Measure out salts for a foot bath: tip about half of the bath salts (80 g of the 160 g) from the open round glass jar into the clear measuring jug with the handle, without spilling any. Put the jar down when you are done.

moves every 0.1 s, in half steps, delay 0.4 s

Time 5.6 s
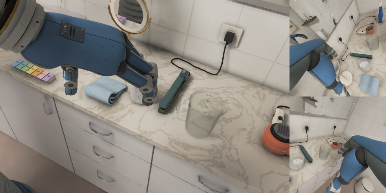C545 R486600360514596523599486502148t527488698i537661700m507662700r478662694e403441319 L468579459500600500405500470154t526517696i537333698m507332700r478331694e360435431

R486586595532528491500
R486584593534528491500
R488582593534528489500
R489578587534528489500e549650550
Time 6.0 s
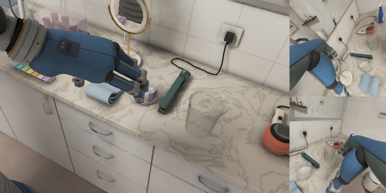C545 R484614378524591535597481484148t527488698i537661700m507662700r478662694e415457331 L468579459500600500405500470154t526517696i537333698m507332700r478331694e360435431

R492574582534528489500e562664521
R493570572534530489500e570672494
R497566564534528489500e565684481
R500562557534528489500e552686477
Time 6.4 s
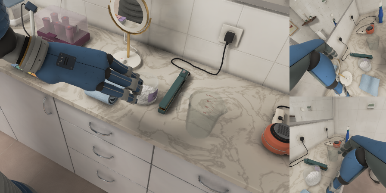C545 R483629396537581545590480462148t527488698i537661700m507662700r478662694e426480342 L468579459500600500405500470154t526517696i537333698m507332700r478331694e360435431

R503558551534528487500e533676485
R505554545536528487500e511670492
R508550540536528487500e497658495
R511542534534526487500e483634504
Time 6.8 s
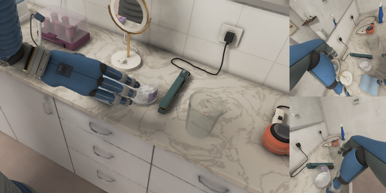C545 R482641409552569550580483442148t527488698i537661700m507662700r478662694e435508346 L468579459500600500405500470154t526517696i537333698m507332700r478331694e360435431

R512536526532524489500
R510528518528520490500
R508518511521514493500 L499496496
R505506505513508496500
